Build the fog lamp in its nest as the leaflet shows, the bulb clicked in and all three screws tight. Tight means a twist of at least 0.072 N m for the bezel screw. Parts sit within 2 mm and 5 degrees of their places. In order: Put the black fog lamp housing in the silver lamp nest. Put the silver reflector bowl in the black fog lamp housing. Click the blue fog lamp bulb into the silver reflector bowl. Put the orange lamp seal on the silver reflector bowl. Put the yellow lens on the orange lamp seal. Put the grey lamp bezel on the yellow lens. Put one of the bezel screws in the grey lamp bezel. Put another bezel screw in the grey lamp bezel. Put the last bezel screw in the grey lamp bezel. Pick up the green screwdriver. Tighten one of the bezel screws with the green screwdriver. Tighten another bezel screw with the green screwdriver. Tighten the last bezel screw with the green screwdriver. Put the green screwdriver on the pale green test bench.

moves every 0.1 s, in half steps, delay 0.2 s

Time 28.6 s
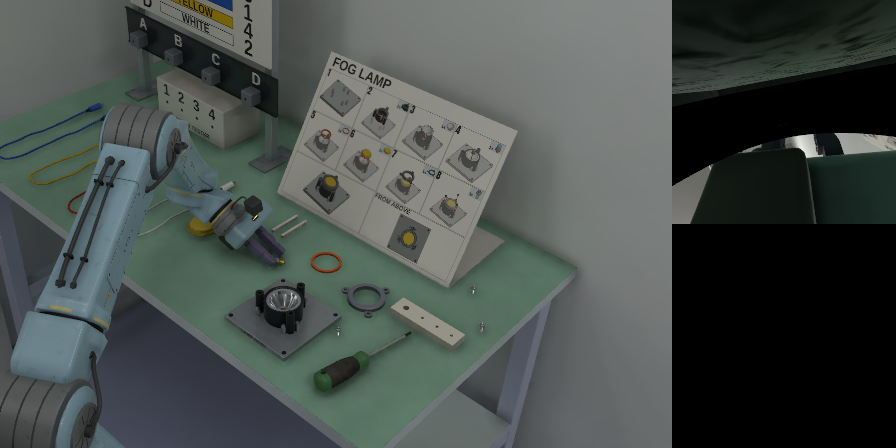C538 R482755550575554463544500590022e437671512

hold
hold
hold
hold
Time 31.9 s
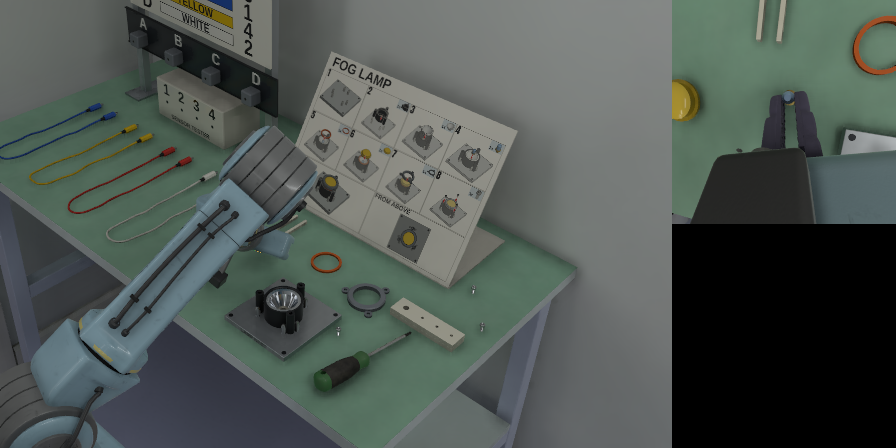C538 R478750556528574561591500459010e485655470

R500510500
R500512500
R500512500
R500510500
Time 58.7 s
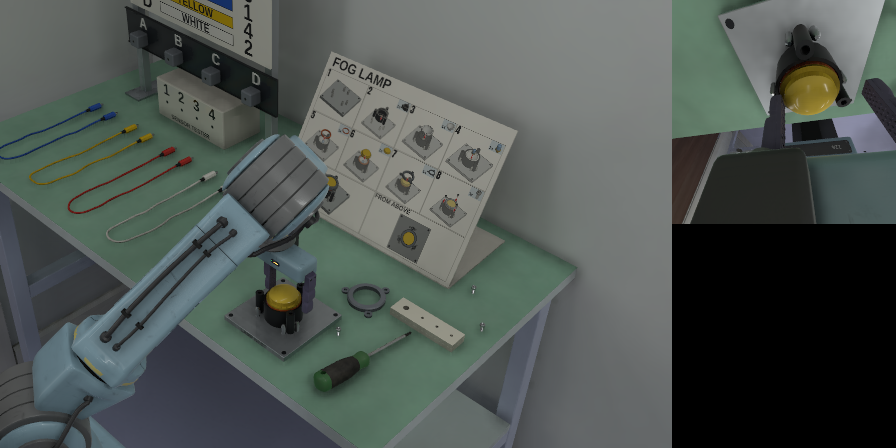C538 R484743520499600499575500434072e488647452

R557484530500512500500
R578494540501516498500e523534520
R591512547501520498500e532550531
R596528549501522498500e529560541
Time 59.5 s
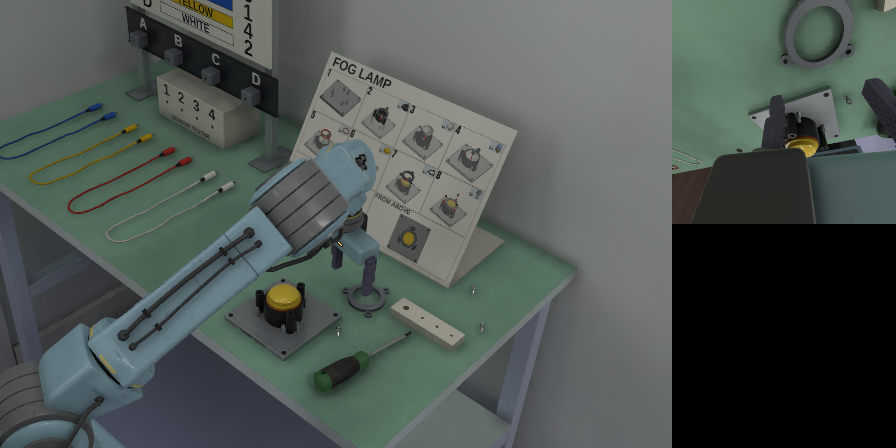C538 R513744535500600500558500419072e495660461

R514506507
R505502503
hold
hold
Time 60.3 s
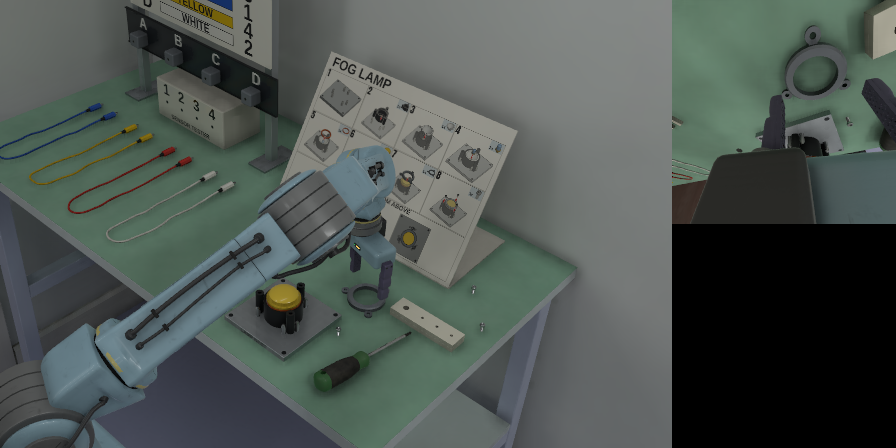C538 R519748538500600500554500416072e497667465

R500532500
R500522500
R501514498
R501508498
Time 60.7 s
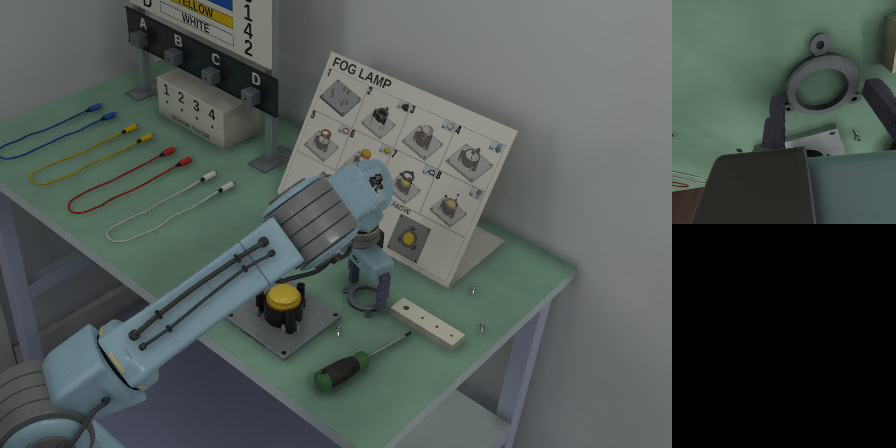C538 R519755538500600500554500416072e498670466

hold
hold
hold
R500500500500500500490
hold
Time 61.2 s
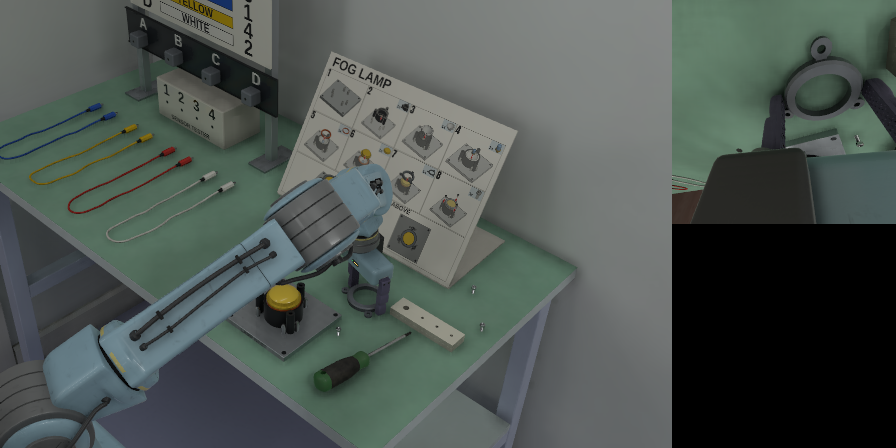C538 R519756538500600500554500416072e499671467

hold
hold
hold
hold
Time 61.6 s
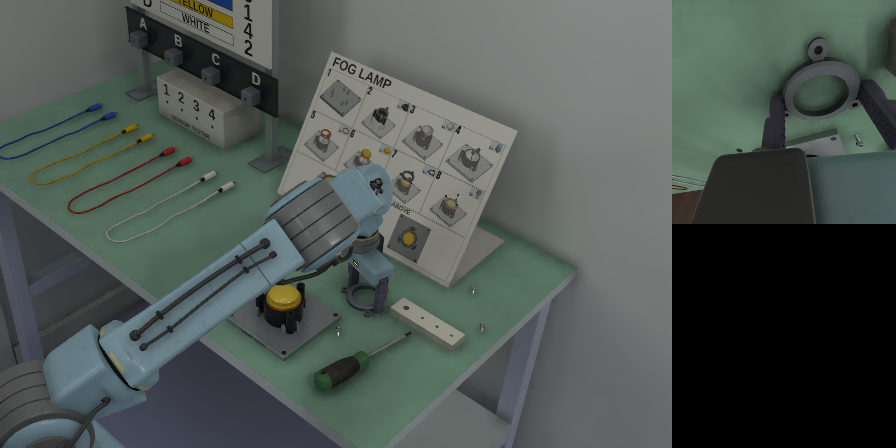C538 R519756538500600500554500416066e499671467

R500500500501500498492
hold
R500500500500500500500
hold
R500496500
R498486499
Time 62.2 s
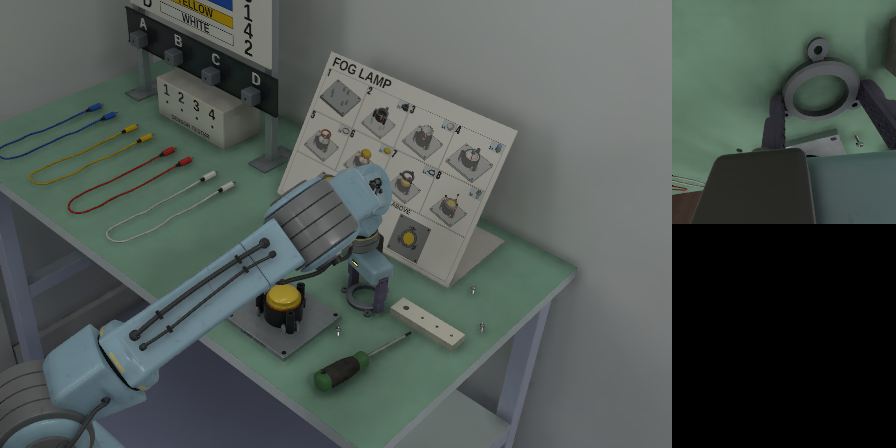C538 R519756538500600500554500416066e499670466

R491470496500498500500
R478450489500496500500e489466481
R458436482500492500500e483448472
R434434470500486500500e474434463
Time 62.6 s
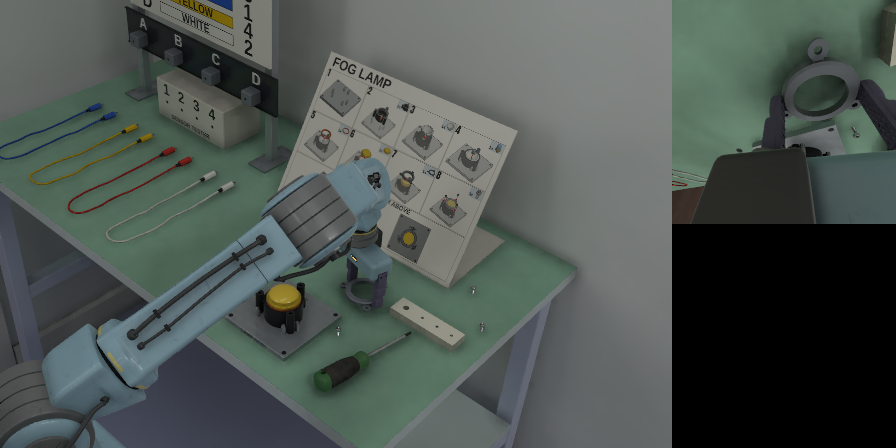C538 R517752537500600500555500417066e498668466

R412444461499480502500e468428460
R398462454499478502500e466436461
R398480454499478502500e469446467
R407496457499480502500e474460476
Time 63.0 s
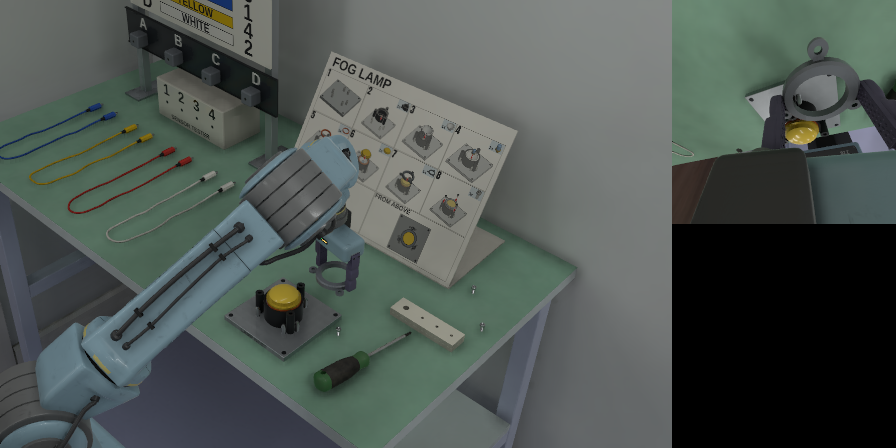C538 R501739530500600500565500424066e492654458

R431504468499486502500e482474487
R456506481500490500500e490488493
R480504490500494500500
R493502496
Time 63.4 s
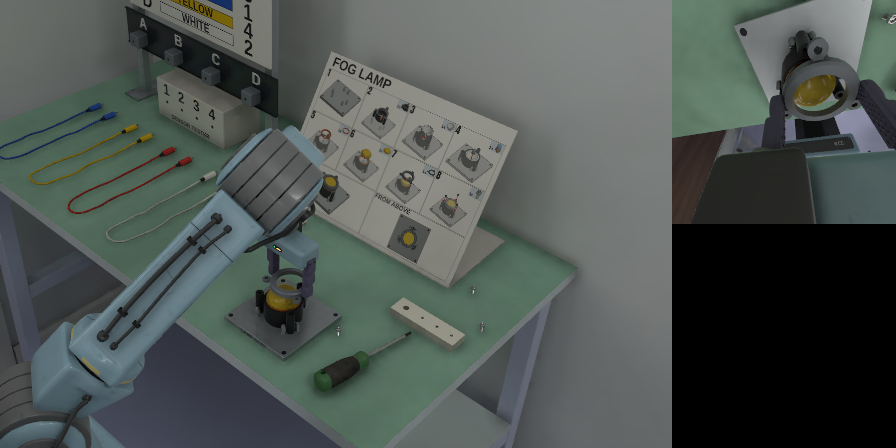C538 R484738522500600500574500433066e487645452

hold
hold
hold
R500504500
R500510500
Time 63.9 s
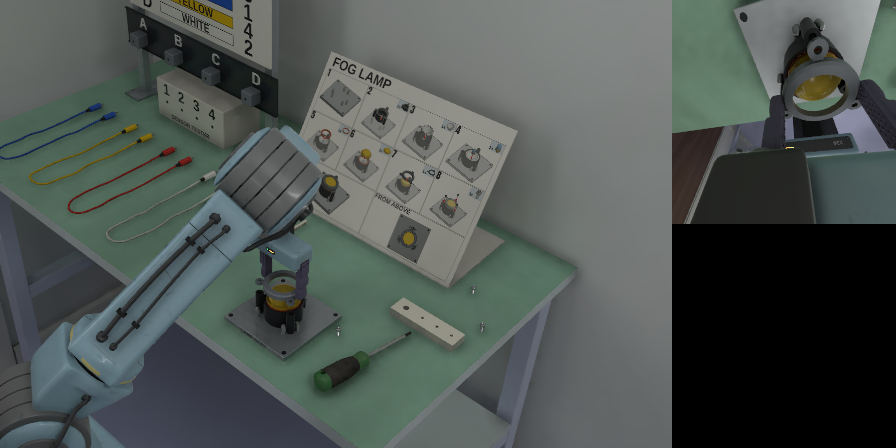C538 R482739521500600500575500434066e486644452

R500516500
R500520500
R500518500
R500516500
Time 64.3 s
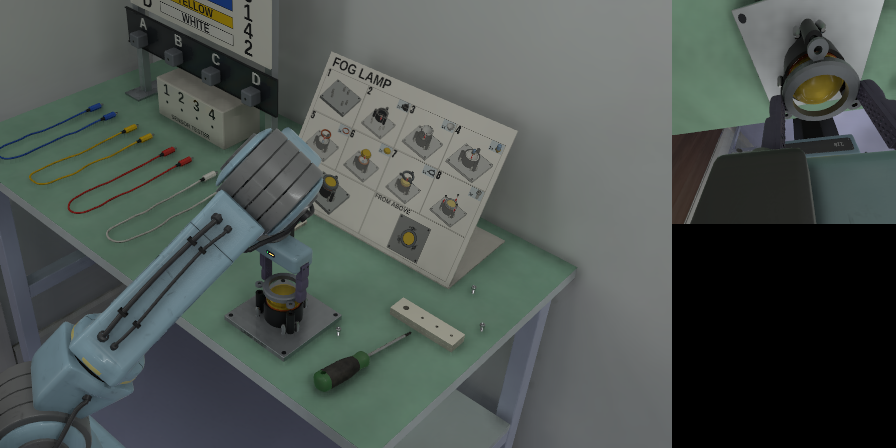C538 R482741521500600500575500434066e487645453

R500510500
R500506500
hold
hold
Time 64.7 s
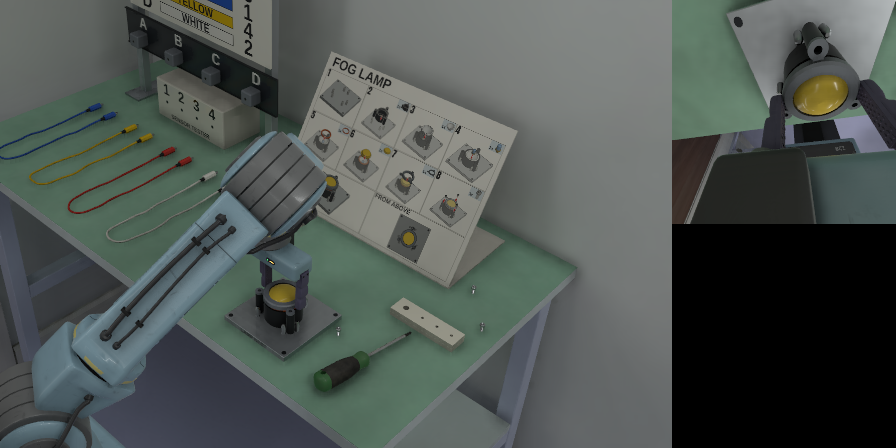C538 R482744521500600500575500434066e488647454

R500502500499500502514
hold
hold
hold
R499500502
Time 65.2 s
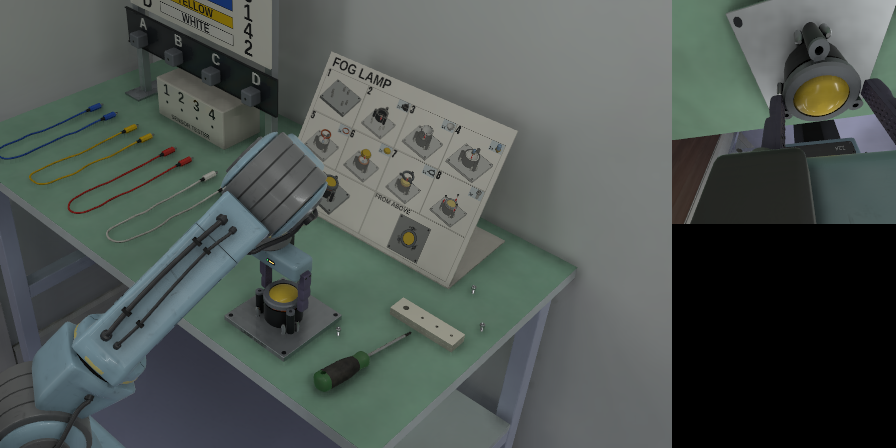C538 R482744521499600499575500434072e488647454

hold
R497494501
R498482499
R500474500
R502474501
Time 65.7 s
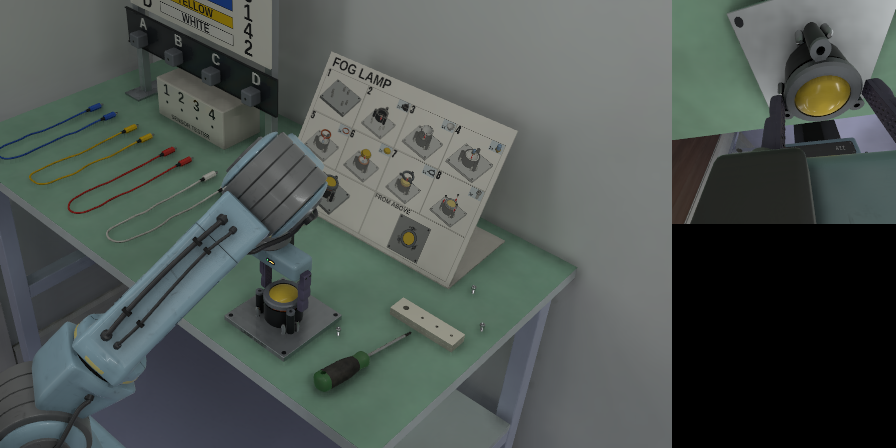C538 R482744521499600499575500434072e488647454

R500480500
R500490500
hold
hold
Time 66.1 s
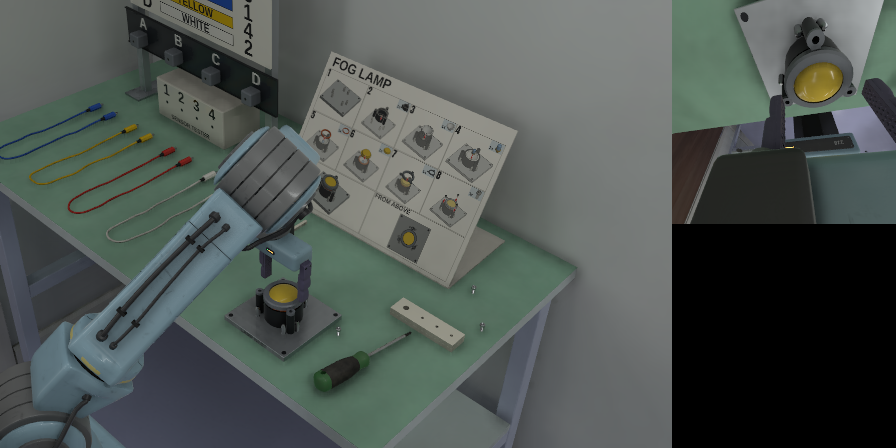C538 R481739521499600500575500434072e486644452

hold
R510500503503498499460
R527498504504494497460
R552496508507490499460
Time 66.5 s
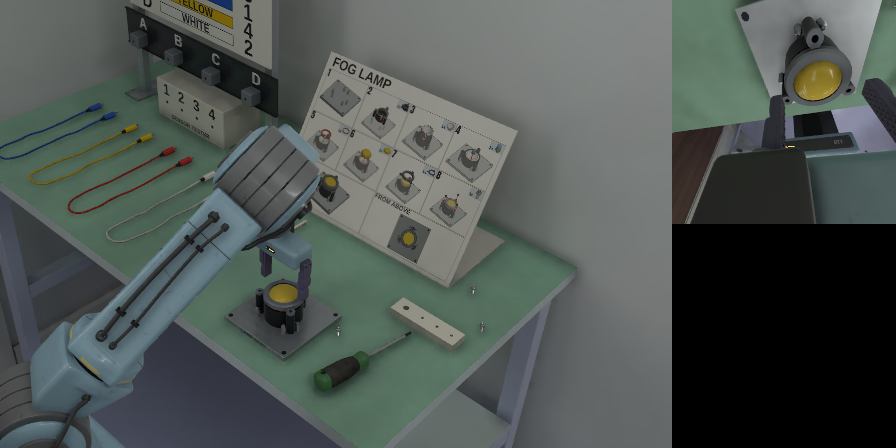C538 R482738521499600500575500434071e486644452

R573498514510486498460e533526478
R597502516512482497500e543538476
R610506520515480496500e546542478
R615510520516480494500e546548483
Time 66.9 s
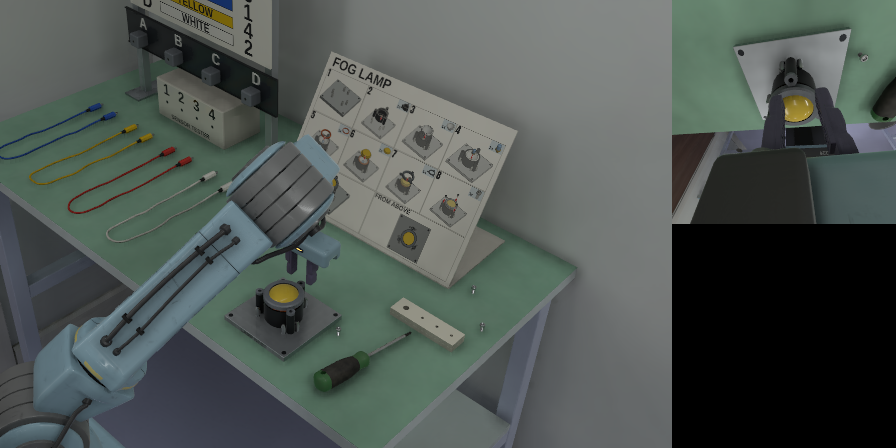C538 R495738524501600506581503441022e490647449

R616516519517480493500
R616518519517478493500
R615516520515478492500
R616516521515480492500
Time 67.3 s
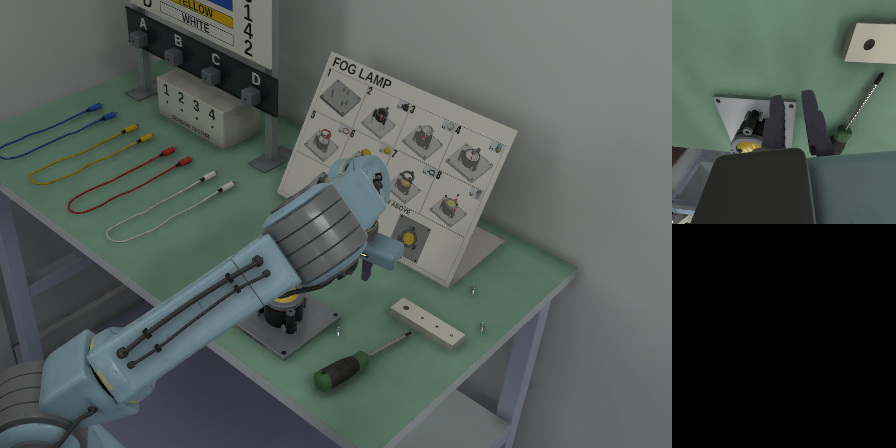C538 R520740528502598518589506455017e500658445

R614518522516480490500
R615518520516480490500e534580508
R612520521516480490500e530586517
R598522519513484491500e521580526
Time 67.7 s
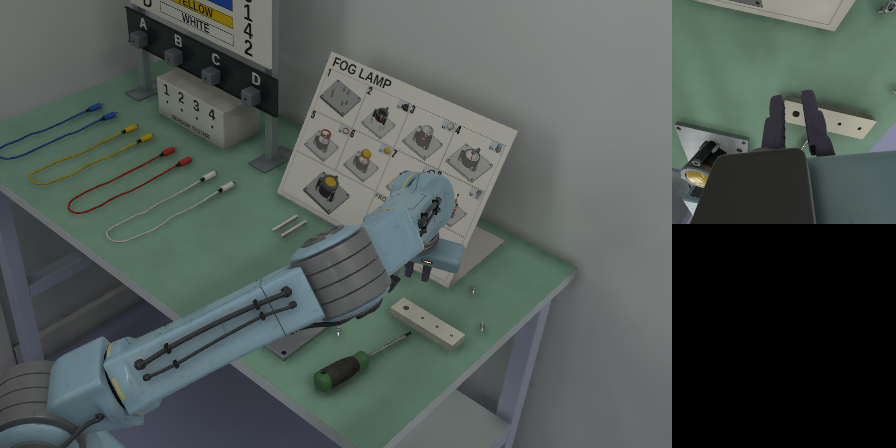C538 R546744532505595530596504471017e508672446

R579520516511486492500e512568530
R553518510507492495500
R530514506504496495500
R512506503
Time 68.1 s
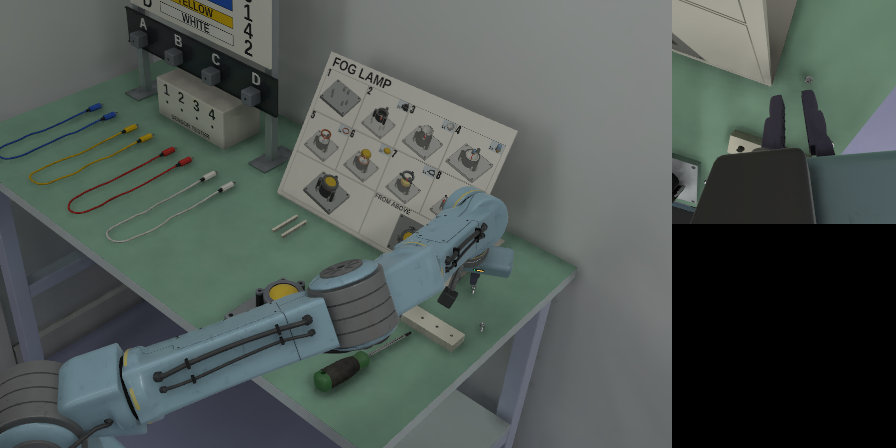C538 R566748536506592539599501483017e513689451

R504502502
hold
hold
R501502503
R502506505
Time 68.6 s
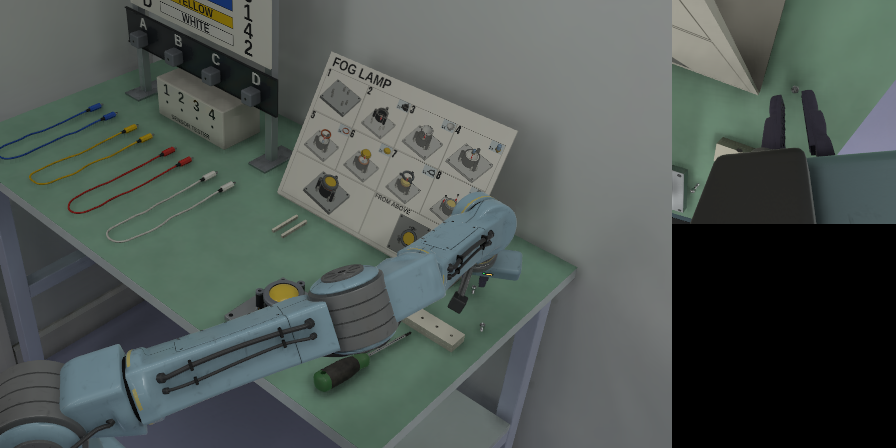C538 R568749536507591540599500484017e513693453

R503512508
R505516509
R507516508
R508514506
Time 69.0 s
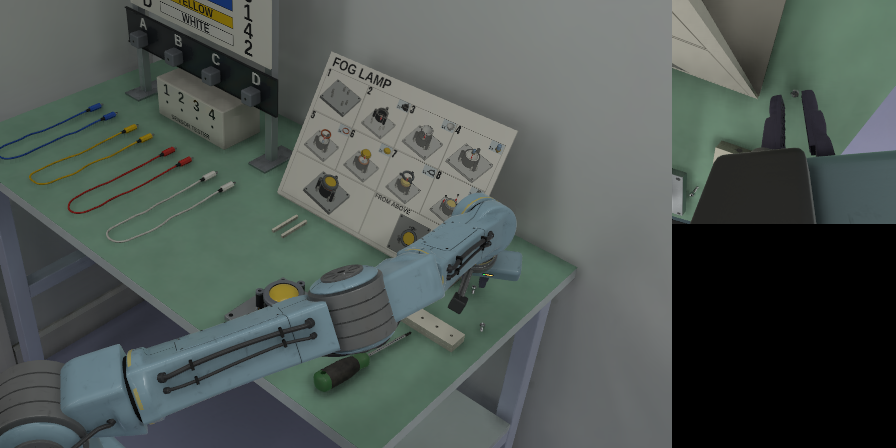C538 R569751537507591540599500484017e513695455

R507508504
R504504502
hold
hold
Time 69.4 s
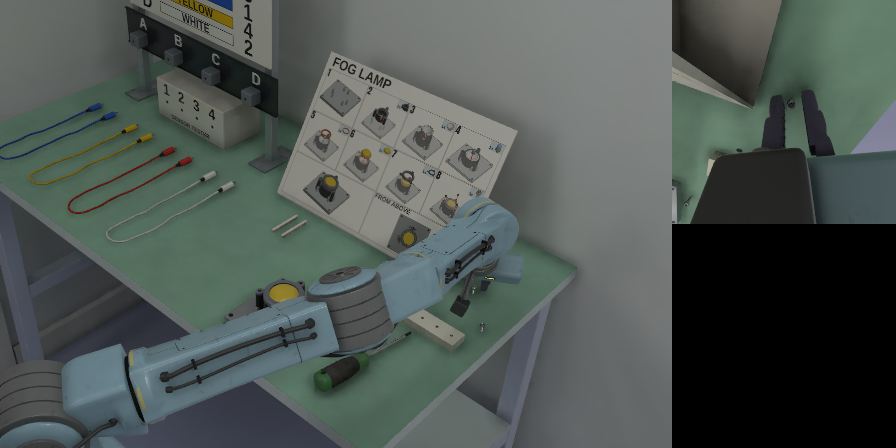C538 R570754539507591540599500484017e513698458

hold
R500500500500500500483
hold
hold
hold
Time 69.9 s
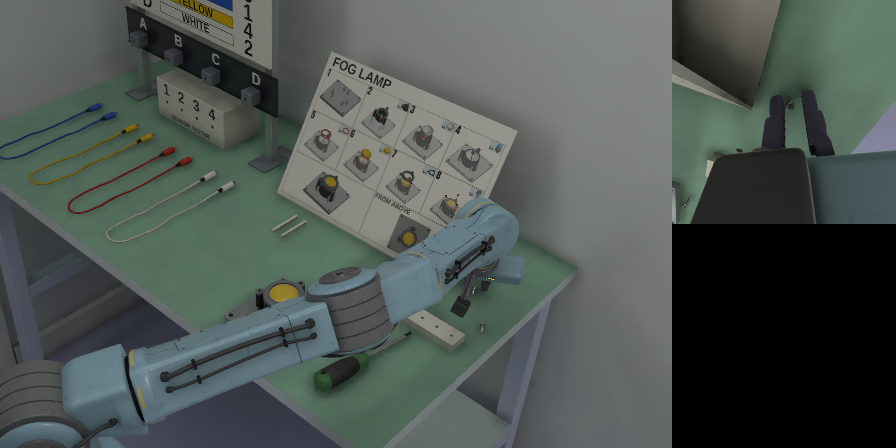C538 R570754539507591540599500484015e513698458

hold
hold
R501496498
R499488497
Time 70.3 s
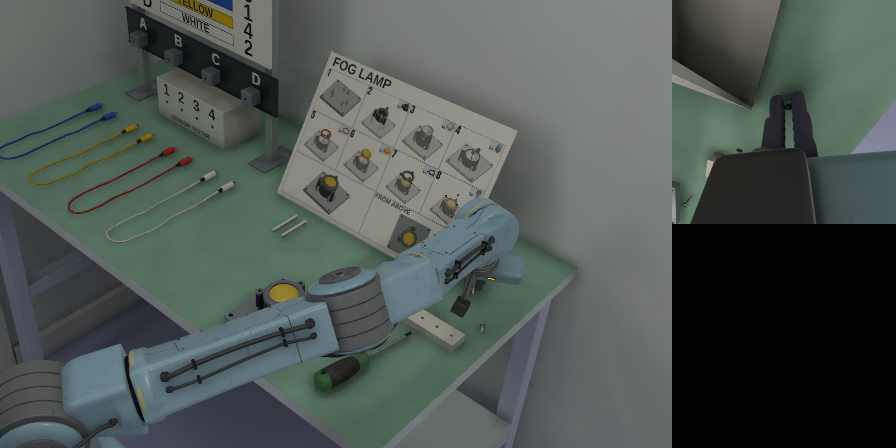C538 R570754539507591540599500484007e513698458

R490478493500498500500
R476468486500496500500
R455464478499492502500
R433470469499488502500
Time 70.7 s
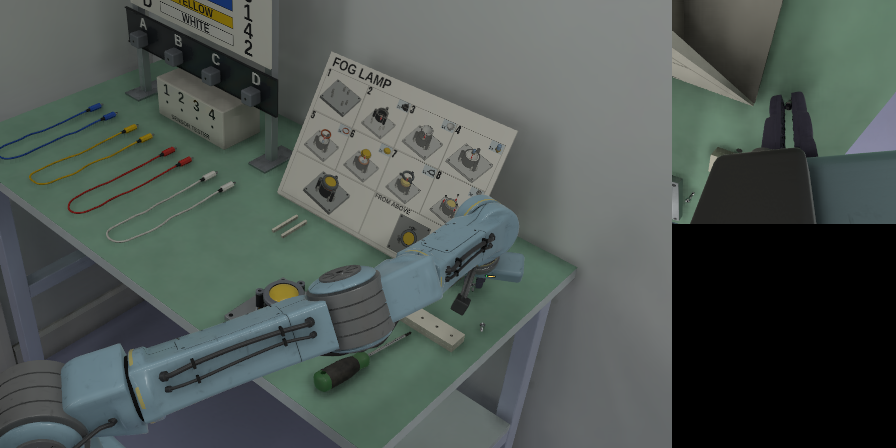C538 R569751538506591540599500485007e513696456

R416476466499484502500
R403478462498482504500e497444425
R392478461498482504500e493448428
R391480460500480504500
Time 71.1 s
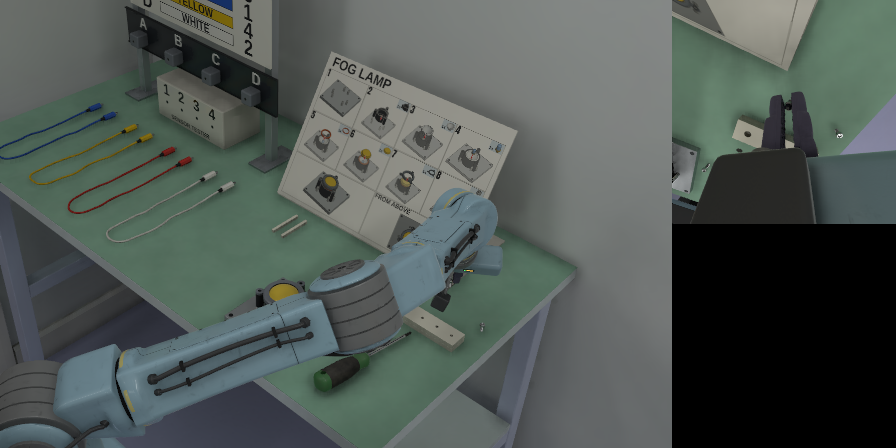C538 R556745532503592540600500493007e513683443

R389480459500480504500
R391480458501480503500
R391480460501480503500
R389482459500480504500e479462456
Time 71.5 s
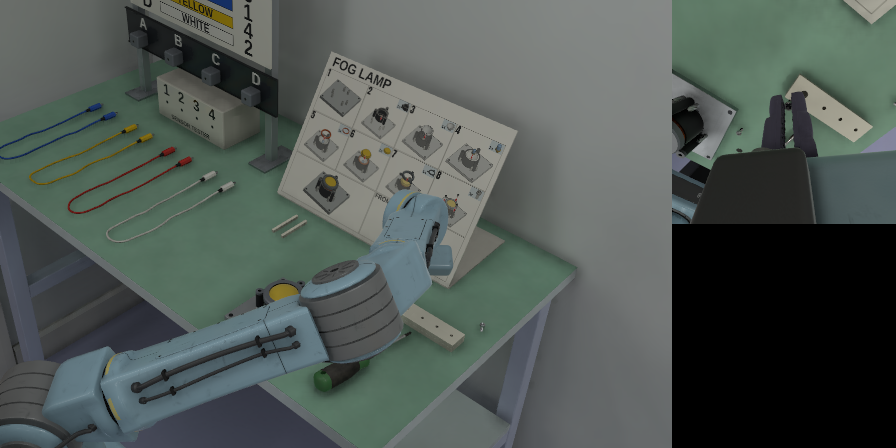C538 R532741523495592539600502507007e510671428

R391482460500480504500e480468459
R395486460501482503500e480470464
R406492465501482503500e483476472
R425502472501486503500e489486481
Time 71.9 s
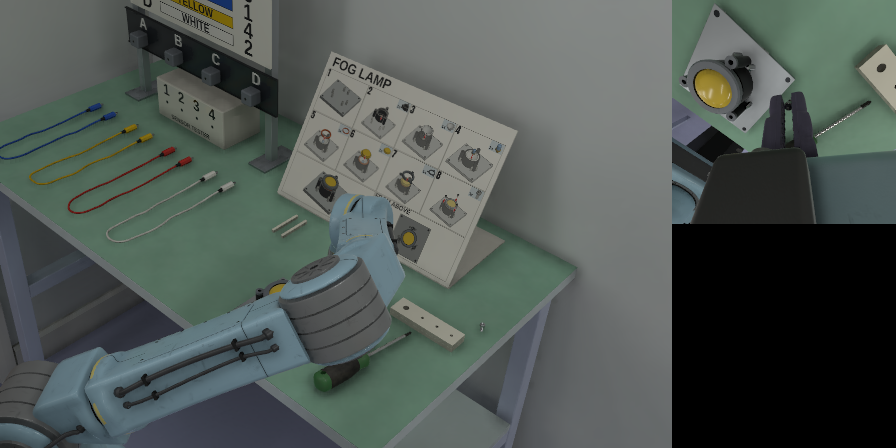C538 R508737514488592538598504521007e505661418

R447510481501490503500
R471514490
R490512497
hold
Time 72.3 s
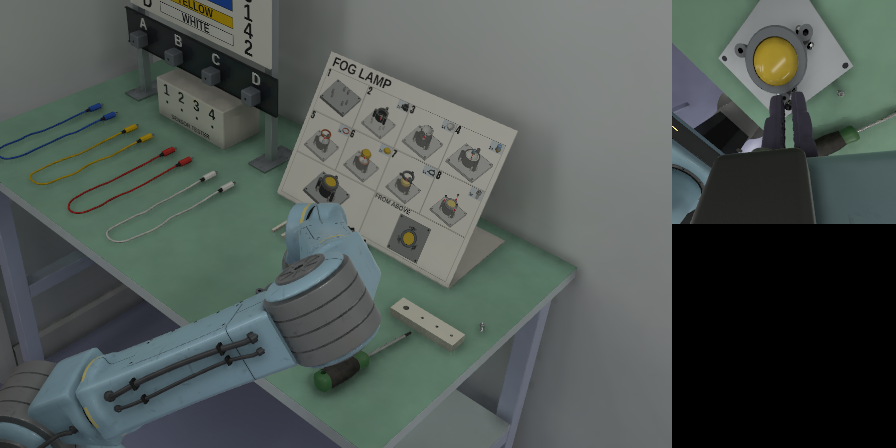C538 R491737507483591537595505531007e503657413

hold
R500502500
hold
R503506499501500498500
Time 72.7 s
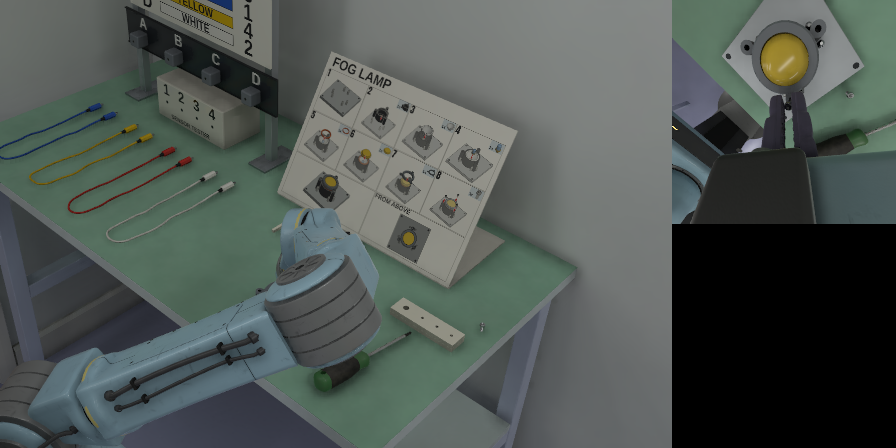C538 R490739507483591537595505532007e503658414

R503508499502500496500
R501508498
R500508500
R500506500
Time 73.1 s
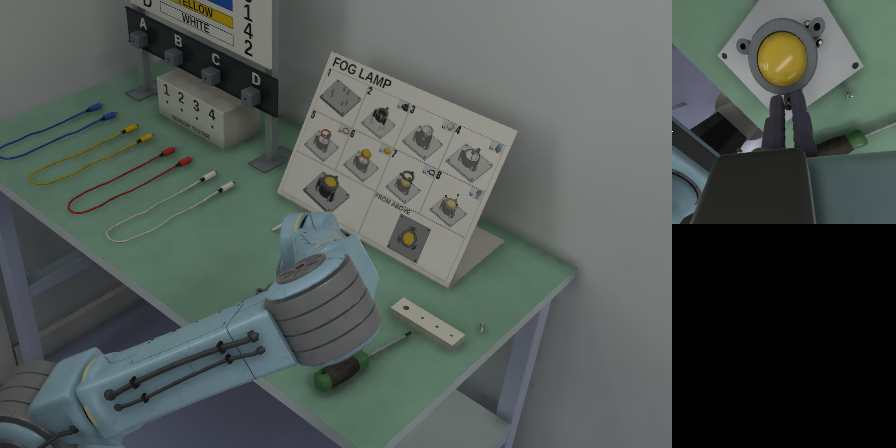C538 R490740507484591538595503532007e503658414

R500504500
hold
hold
hold
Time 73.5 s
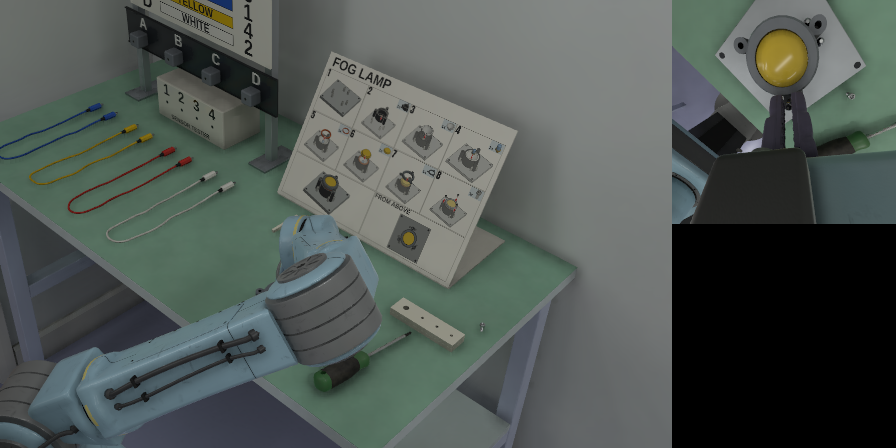C538 R490741507484591538595503532007e503658414

R500502500
R500504500
R500504500
R500504500
R500504500
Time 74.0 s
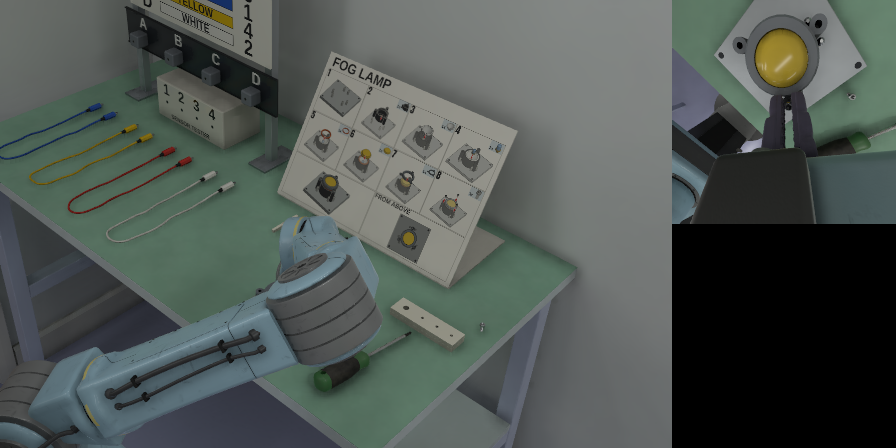C538 R490742507484591538595503532007e503658414

R500502500498500499500
hold
hold
R502500501500500500514
